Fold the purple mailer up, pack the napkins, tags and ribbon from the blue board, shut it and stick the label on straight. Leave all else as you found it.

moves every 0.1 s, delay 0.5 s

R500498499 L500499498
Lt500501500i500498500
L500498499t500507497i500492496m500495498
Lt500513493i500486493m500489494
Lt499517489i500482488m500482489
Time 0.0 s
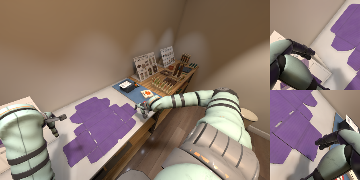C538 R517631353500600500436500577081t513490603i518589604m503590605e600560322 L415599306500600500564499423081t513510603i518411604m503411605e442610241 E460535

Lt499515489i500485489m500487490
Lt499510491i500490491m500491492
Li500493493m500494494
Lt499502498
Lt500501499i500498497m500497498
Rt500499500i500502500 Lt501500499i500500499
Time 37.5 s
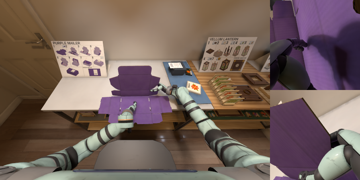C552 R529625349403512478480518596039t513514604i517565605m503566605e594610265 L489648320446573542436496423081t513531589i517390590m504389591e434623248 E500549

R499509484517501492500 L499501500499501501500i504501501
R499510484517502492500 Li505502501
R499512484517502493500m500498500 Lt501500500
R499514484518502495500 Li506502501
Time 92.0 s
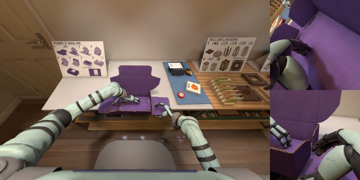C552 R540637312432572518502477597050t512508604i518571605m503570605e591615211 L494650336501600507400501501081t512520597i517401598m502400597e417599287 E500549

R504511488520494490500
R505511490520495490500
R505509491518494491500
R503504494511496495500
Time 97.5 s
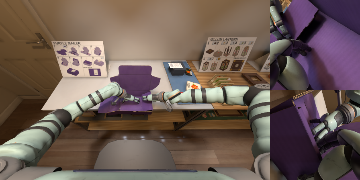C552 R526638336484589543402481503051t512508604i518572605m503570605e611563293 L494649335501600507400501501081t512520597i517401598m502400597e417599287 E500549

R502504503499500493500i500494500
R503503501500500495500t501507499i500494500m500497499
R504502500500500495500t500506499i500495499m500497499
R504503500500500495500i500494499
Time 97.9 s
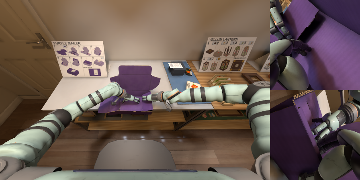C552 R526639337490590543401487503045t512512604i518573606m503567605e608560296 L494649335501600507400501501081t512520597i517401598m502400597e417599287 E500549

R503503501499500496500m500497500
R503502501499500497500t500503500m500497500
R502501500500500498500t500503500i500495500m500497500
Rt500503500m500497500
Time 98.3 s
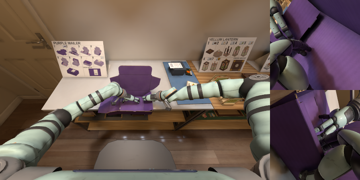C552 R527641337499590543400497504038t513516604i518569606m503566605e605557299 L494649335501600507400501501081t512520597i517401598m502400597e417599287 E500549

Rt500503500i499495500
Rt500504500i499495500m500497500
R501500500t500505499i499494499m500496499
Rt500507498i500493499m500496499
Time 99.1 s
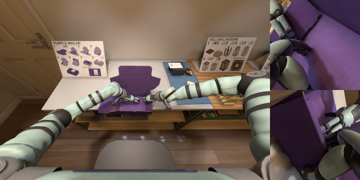C552 R528642337504590542400503503028t513522604i518563605m503561605e603555301 L494649335501600507400501501081t512520597i517401598m502400597e417599287 E500549

R502498500500500508500t501513496i500493498m500496499
R502498500501500508500t501514496i500493499m500495499
R502499500501500509500t502515495i500493498m500494498
R502499500501500508500t502515495i500493498
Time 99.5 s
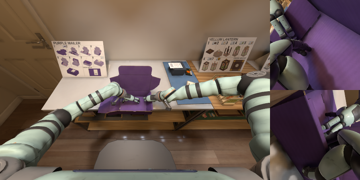C552 R529642337504590542400502504022t513524603i518559605m503557604e604556300 L494649335501600507400501501081t512520597i517401598m502400597e417599287 E500549

R501499500500500505500t502517494i499491498m500494498
Rt502517494m500493498
Rt502518494i499490498
Rt503519493i500489497m501492497
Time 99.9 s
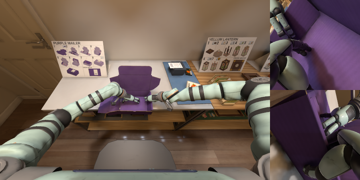C552 R529642337493590543401490504016t513527603i518556605m503555605e609561295 L494649335501600507400501501081t512520597i517401598m502400597e417599287 E500549

Rt503521492i500489496m501491497
Rt503522491i500488496
Rt503522491m500491497
Rt503523490
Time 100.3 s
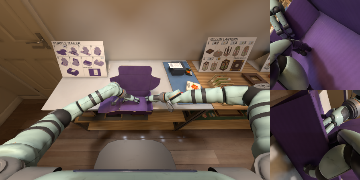C552 R529642337487589543401484504014t512528603i517555605m503555605e611563293 L494649335501600507400501501081t512520597i517401598m502400597e417599287 E500549

Rt503524489i499490496m500493497
Rt503525489i499491497m500493497
R498498500
hold
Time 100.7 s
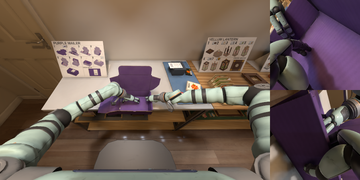C552 R530642337487589543401484504010t513529603i518551604m504552605e611563293 L494649335501600507400501501081t512520597i517401598m502400597e416599287 E500549

R497499500t503519492i499494498m500494498
R498501500t502515494i500497499m500496499
R498502500t502512496i500499500m500497499
R498503500t502509497i500501500
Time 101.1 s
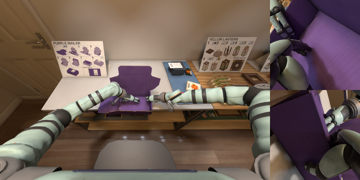C552 R530642337488589543401484504004t513531603i518548603m504549604e611563293 L494649335501600507400501501081t512520597i517401598m502401597e416599287 E500549

R498505501t502508497i500501500m500498499
R498506501t502507497i500502500
R498507501t503506498
R498508501i500499500m500499500
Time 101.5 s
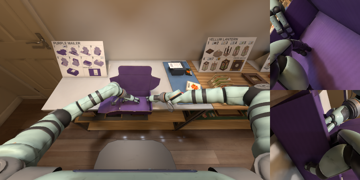C552 R530642338487589543401484504005t512531603i518548604m503550604e611563293 L494649335501600507400501501081t512520597i517401598m502401597e416599287 E500549

R499506500t503506499
R499503500t503506499
hold
hold
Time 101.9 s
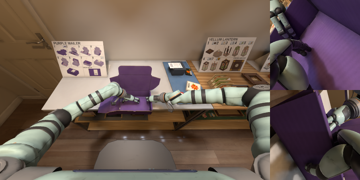C552 R530644338487589543401484504006t511531603i518550604m503550604e610564293 L494649336501600507400501501081t512520597i517401598m502401597e416599287 E500549

R499504500
R499506500
R499507500
R499508500
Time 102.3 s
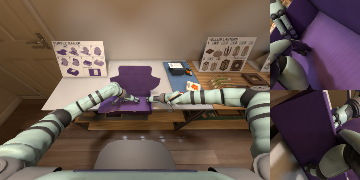C552 R530645338487589543401484504007t511530603i518549604m503550605e610565293 L494649335501600507400501501081t512520597i517401598m502401597e417599287 E500549

R500508501t504506498m501500500
R500507501t502507498m501499500
R500506501501499500500
hold
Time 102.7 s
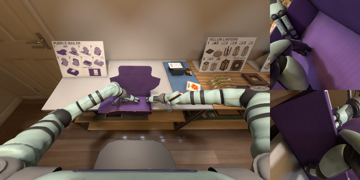C552 R530645338487589543401484504007t511529604i517549604m503550605e610566293 L494649336501600507400501501081t512520597i517401598m502401597e417599287 E500549

R501506501
R501507501
R501509501
R501511501
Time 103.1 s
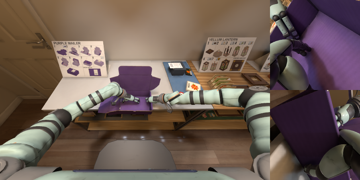C552 R530646338488590543401485504008t511528604i517549604m504549605e610566294 L494649336501600507400501501081t512520597i517401598m501400597e417599287 E500549

R501512501
hold
hold
hold
hold
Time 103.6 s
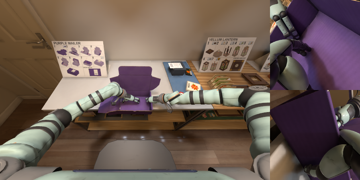C552 R530646338488590542401485504008t510528604i517549604m504549605e609566294 L494649336501600507400501501081t512520597i517401598m501400597e417599287 E500549

hold
R501506501t504506499i500501500m500501500 Lt501495503i501506503m502505504
R501501501t503493502i500513502m499513502 L499509500t502487506i501511505m502508505
R501497501t502471501i500531501m499536500 L499502500t502477507i500517506m502511505
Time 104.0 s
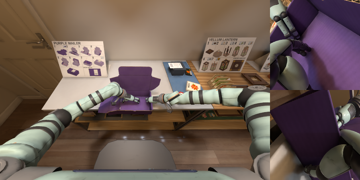C552 R530647338488590542401485504008t510528604i517549604m504549605e609566294 L494649336501600507400501501081t512520597i517401598m501400597e417599288 E500549

R501494501t502453494i500548494m500545496 L496493499499499503500t502476508i500517506m502511505e498498500
R501490500t500458492m500540492 L483482500498494497500t501478506i500516505m501511504
R500486498i500524492 L469473500496488490500t501485503i500511503m501506502
R498475497496500499500t500489494 L464472498496484487500t500485501i500512504m500510504
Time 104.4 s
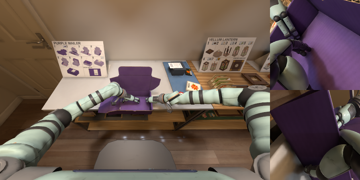C552 R530647338488590542401485504008t510528604i517549604m504549605e609566294 L494649336501600507400501501081t512520597i517401598m501400597e417599287 E500549

R497466496492499497500i500503498 L467477497496482487500t499521495i501499501m500506503
R498477498494499497500t501498499 L480487498497488492500t499519498i501503500m500510502
R499493499497500499500 L494496499499495497500t500513499i500504498m500512500
Lt500496500i500507499
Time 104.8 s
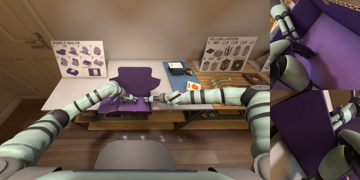C553 R529643336487589543401484503081t512485601i518595600m503595601e610563291 L489644334505600504400505494070t513498605i517418604m503411603e408597282 E500549

R502500500 Lt500490501i500502500m500504500
Lt500491500i500502500m500502500
Lt500489500
Lt500492501i500508499m500505499
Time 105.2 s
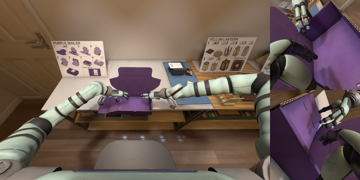C552 R529634336490593536401488504081t513479597i518600598m503601599e608549297 L479636334519598502405519474074t513509604i518424606m503421606e401597275 E500549

R499494498497500499500 L495497498500495497500t500499500i500501500m500501500
R499486496490500496500 L488494497498487492500t500497500
R497480495486499495500 L482491497497481489500t500491499i500503500m500502500
R494478495484499494500 L480490496498478488500t500501500i500498500m500499500
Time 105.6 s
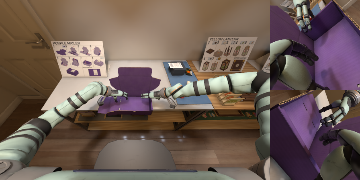C553 R529634336489593536401487504081t513479597i518600598m503601599e607549297 L479636334519598502405519474058t513499605i518428606m503428606e400597275 E500549

R485481496485499494500 L481491496497477487500t500499500i500501500m500500499
R471488496487499494500 L482491497496478487500t500502500i500497500m500498500
R459495495488498496500 L482492498495478487500
R454499494490498497500 L481495500494479487500
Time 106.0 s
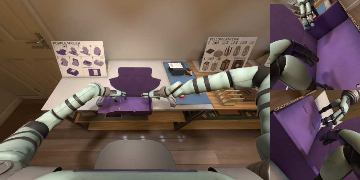C553 R528630335492596526401491504081t513479597i518600598m503601599e599535302 L475634334526596503411525461050t513494605i518431605m503430605e395598267 E500549

R464510494493499498500 L480497501492481486500e502509475
R484527496 L479498502490482485500
R498539498 L479500504489483485500
R502542499500500501500 L480501506488484485500
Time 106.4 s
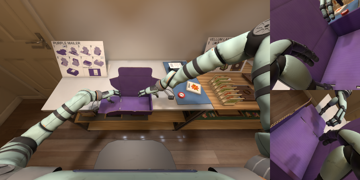C552 R522624333499600508400499504081t513479597i518600598m503601599e579520308 L469631333540591509432536436048t513492605i518431605m503430605e392601257 E500549

R502538499 L481502511487487484500
R501530499 L483505517485490483500
R500523499501500500500 L488509525483494484500
R501517499 L495513532482500484500
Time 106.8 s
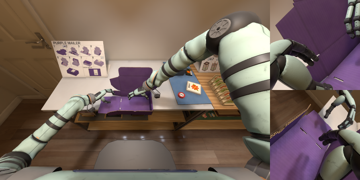C552 R508632331502600497400502502081t513479597i518600598m503601599e560528312 L459629334558581512467537413049t513491605i518430605m503430605e392604244 E500549

R502513498 L508516531484505486500
R502512499 L525518522488510488500
Rm500498503 L526515513492510492500
Rm500498504 L513507506
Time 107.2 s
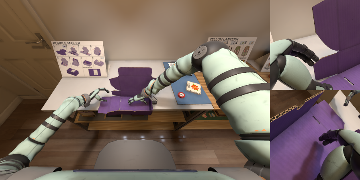C552 R507648331502600496400502502081t513479597i518600598m503601599e560542314 L451631340575566507491521403049t513491605i518430605m503430605e392603248 E500549

R501511498
Rt499502501i500499500m499502501
Rt499505502i500497501m499501500 L499499500500500500500
Rt500508503i500495502m499500500
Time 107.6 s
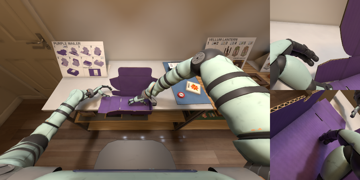C552 R507650332499600498400499502081t513478597i518601597m504602596e561544315 L457638352587548486483502401049t513491605i518430605m503430605e403606266 E500549

Rt500510504
Rt500514506i500492504m499498502 L500499493
Rt500515507i500491505 L501499479500502501500
Rt500516507i500490505m499497503 L502498471501505503500
